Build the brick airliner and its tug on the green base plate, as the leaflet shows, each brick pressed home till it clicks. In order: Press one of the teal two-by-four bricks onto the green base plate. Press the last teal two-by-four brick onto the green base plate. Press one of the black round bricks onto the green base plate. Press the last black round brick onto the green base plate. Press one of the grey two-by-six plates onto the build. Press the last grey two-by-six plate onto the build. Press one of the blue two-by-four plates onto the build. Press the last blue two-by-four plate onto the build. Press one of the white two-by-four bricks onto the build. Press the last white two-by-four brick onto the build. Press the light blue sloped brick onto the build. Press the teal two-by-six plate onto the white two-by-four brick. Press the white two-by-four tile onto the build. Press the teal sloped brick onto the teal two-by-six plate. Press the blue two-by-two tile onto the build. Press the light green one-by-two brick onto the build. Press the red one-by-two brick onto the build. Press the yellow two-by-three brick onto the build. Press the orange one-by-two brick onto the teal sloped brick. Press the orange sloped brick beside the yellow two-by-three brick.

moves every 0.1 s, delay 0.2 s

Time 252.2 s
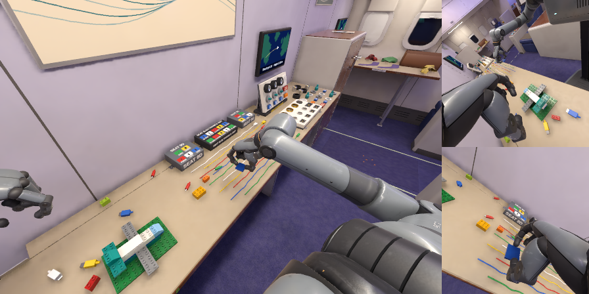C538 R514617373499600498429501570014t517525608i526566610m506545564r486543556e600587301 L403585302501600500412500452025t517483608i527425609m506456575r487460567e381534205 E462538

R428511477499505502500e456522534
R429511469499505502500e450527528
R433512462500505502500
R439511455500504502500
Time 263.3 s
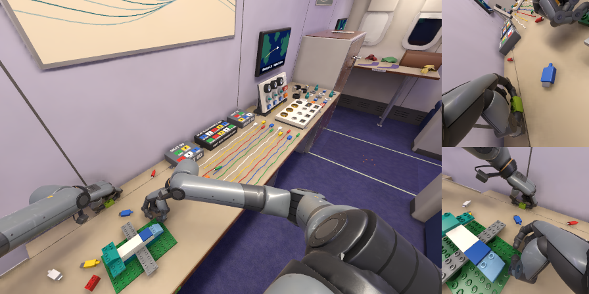C538 R441648339488587452413515548003t517532608i525560609m506544575r487540567e555607324 L390654358481597515455505411015t518476607i526434608m506456574r487460565e395569251 E462538

Lm500500497
Lm500500497r500500497
Li499518490m500500497
L500493500
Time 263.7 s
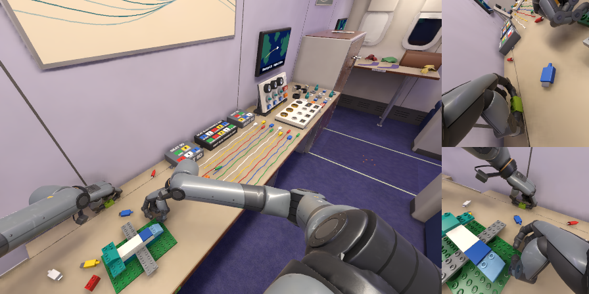C538 R441648339488587452413515548003t517532608i525560609m506544575r487540567e555607324 L390654358481597515455505411014t517476608i526433609m506456570r487460562e395569250 E462538

L500483500m500500497r500499497
L504469496e490474493
L511456489m500500497
L522457479
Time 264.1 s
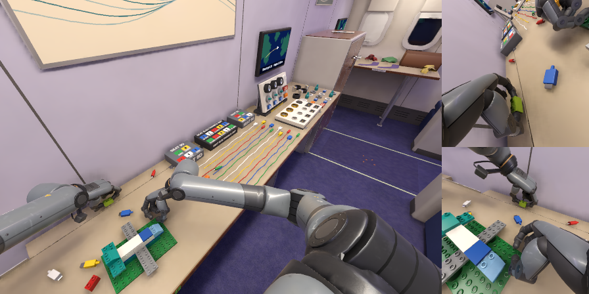C538 R441648338488587451413515548003t517532608i525560609m506544575r487540567e555607324 L390651358481597515455505411014t516476608i526434609m506456567r487459559e394566249 E462538

L534472467500500500500m500499498r500499499
L542487459
L545496457
L545500457500500500500
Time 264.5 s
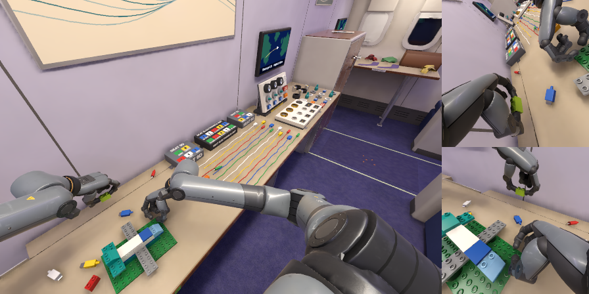C538 R441648338488587451413515548003t517532608i525560609m506544575r487540567e555607324 L398634349481597515455505411014t516476608i526434609m506456564r487458557e386551240 E462538

L546500457
L546501457
L545501458
L545502458
